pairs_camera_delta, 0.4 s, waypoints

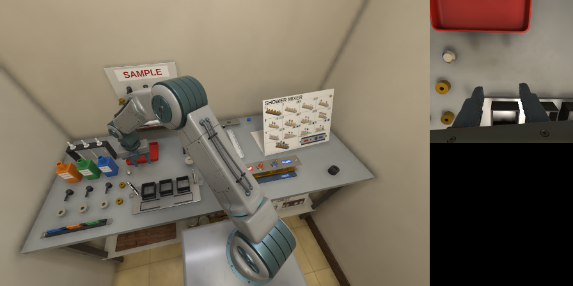R -333 90 758, 0 66 75, 95 -24 20, 47. Base. Head -12 49. Camera 736, 0 -66 -75

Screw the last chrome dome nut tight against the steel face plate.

position x=-79 y=+20 z=+31 rotation rx=-0.2 ry=-20.0 rz=-22.1 | base forward=+0 left=+0 turn_left=+0.0
